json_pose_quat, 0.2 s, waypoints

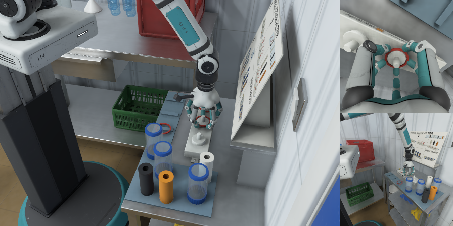R 596 233 52, 0 0 -100, 21 98 0, 55, tips 0 -34 146, 33 -11 146, 21 29 146, -21 29 146, -33 -11 146. Base. Camera 920 -559 807, -39 66 -65, 86 50 -1
{"arm": {"position": [0.596, 0.233, 0.052], "rotation": [0.000, -0.106, -0.994, 0.002], "gripper": 0.055, "thumb": [0.000, -0.034, 0.146], "index": [0.033, -0.011, 0.146], "middle": [0.021, 0.029, 0.146], "ring": [-0.021, 0.029, 0.146], "little": [-0.033, -0.011, 0.146]}, "base": [0.000, 0.000, 0.000]}

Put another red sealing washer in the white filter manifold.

{"arm": {"position": [0.596, 0.233, 0.048], "gripper": 0.040, "thumb": [0.000, -0.024, 0.143], "index": [0.023, -0.008, 0.143], "middle": [0.014, 0.018, 0.142], "ring": [-0.014, 0.019, 0.142], "little": [-0.023, -0.007, 0.142]}}
